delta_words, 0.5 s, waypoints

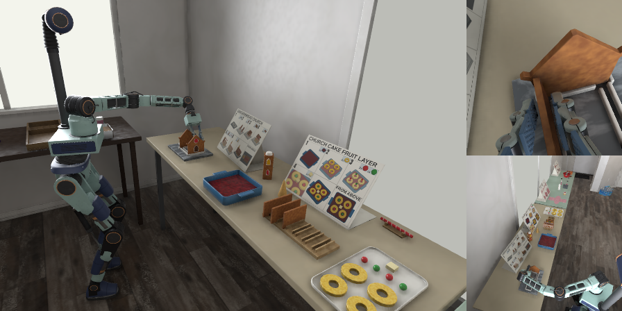R -197 650 1788, 34 77 -55, -85 0 -53, 22. Base. Camera 731, 1 38 92, 100 -3 0

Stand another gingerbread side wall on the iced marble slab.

R left 4 up 79 away 2 tipaway 2 ccw 6 tipleft 1 B500500500
